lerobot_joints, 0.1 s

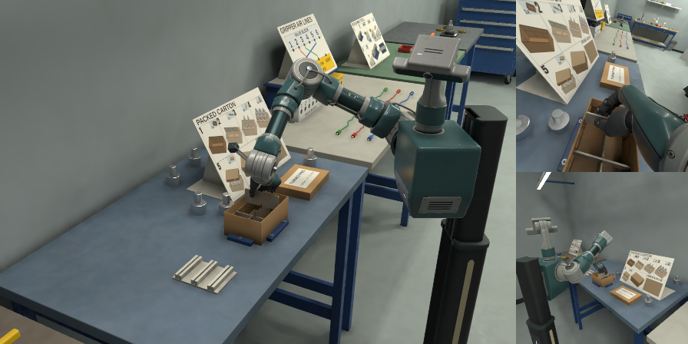R joints 118 13 -131 97 -76 102 20, 512 -138 97, 32 -29 -90, -56 -83 6, 0, tips 15 39 124, 24 52 126, 6 53 125, -10 43 56, -22 42 51. Torso joints 664. Base. Camera 522 1349 878, -1 -90 -43, -100 1 0
{"j1.pos": 117.7, "j2.pos": 13.0, "j3.pos": -130.8, "j4.pos": 96.8, "j5.pos": -76.0, "j6.pos": 101.9, "j7.pos": 19.9, "grip.pos": 0, "thumb_x.pos": 15.3, "thumb_y.pos": 39.3, "thumb_z.pos": 124.3, "index_x.pos": 23.8, "index_y.pos": 51.7, "index_z.pos": 126.0, "middle_x.pos": 5.9, "middle_y.pos": 53.1, "middle_z.pos": 124.6, "ring_x.pos": -9.9, "ring_y.pos": 43.1, "ring_z.pos": 55.6, "little_x.pos": -21.8, "little_y.pos": 41.6, "little_z.pos": 50.7, "t1.pos": 663.9, "forward.pos": 0.0, "left.pos": 0.0, "turn_left.pos": 0.0}

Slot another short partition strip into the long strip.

{"j1.pos": 116.8, "j2.pos": 12.8, "j3.pos": -131.1, "j4.pos": 96.6, "j5.pos": -76.6, "j6.pos": 101.3, "j7.pos": 20.4, "grip.pos": 0, "thumb_x.pos": 18.8, "thumb_y.pos": 54.4, "thumb_z.pos": 118.5, "index_x.pos": 21.6, "index_y.pos": 43.6, "index_z.pos": 122.8, "middle_x.pos": 5.7, "middle_y.pos": 47.0, "middle_z.pos": 121.6, "ring_x.pos": -10.1, "ring_y.pos": 42.9, "ring_z.pos": 55.6, "little_x.pos": -21.4, "little_y.pos": 41.6, "little_z.pos": 50.8, "t1.pos": 663.8, "forward.pos": -0.1, "left.pos": -0.1, "turn_left.pos": 0.0}
